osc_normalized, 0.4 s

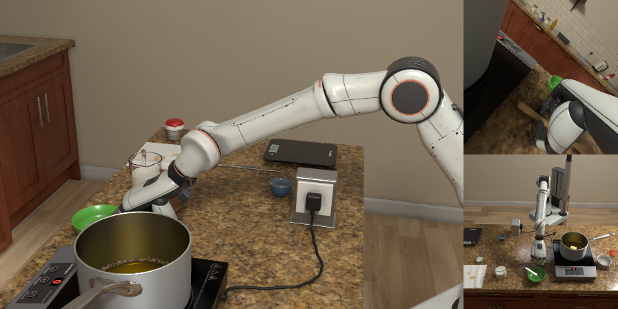R 609 498 0, 4 -4 -100, 69 72 0, 2, tips 24 48 155, 26 81 158, 8 62 105, -14 57 94, -31 55 84. Camera -383 919 696, 77 -50 -40, -54 -84 2

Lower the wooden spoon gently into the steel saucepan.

[0.000, 0.000, 0.000, 0.000, 0.000, 0.000, 1.00, 0.009, 0.039, -0.011, 0.008, -0.035, -0.011, 0.002, -0.002, -0.049, 0.001, 0.000, -0.036, 0.005, 0.007, -0.031]
